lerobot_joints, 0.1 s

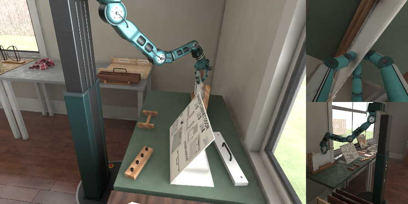R joints -37 41 64 -25 -71 -139, 561 317 215, 2 4 -100, -100 3 -2, 11, tips 0 -11 156, 13 8 156, -13 8 152. Torso joints 791. Base. Camera 369 -972 712, -8 88 -47, 99 11 2
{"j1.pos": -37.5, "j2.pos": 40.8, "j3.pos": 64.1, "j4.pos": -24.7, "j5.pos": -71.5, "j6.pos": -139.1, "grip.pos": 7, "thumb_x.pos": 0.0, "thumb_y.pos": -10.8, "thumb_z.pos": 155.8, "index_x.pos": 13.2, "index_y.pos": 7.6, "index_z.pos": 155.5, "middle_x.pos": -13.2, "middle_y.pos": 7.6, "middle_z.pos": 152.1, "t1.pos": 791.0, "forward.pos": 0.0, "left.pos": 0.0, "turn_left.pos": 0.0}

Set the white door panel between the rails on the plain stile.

{"j1.pos": -37.5, "j2.pos": 40.8, "j3.pos": 63.7, "j4.pos": -24.7, "j5.pos": -71.3, "j6.pos": -139.0, "grip.pos": 17, "thumb_x.pos": 0.0, "thumb_y.pos": -19.8, "thumb_z.pos": 154.8, "index_x.pos": 20.2, "index_y.pos": 11.6, "index_z.pos": 154.5, "middle_x.pos": -20.2, "middle_y.pos": 11.6, "middle_z.pos": 151.2, "t1.pos": 790.8, "forward.pos": -0.1, "left.pos": 0.0, "turn_left.pos": 0.0}
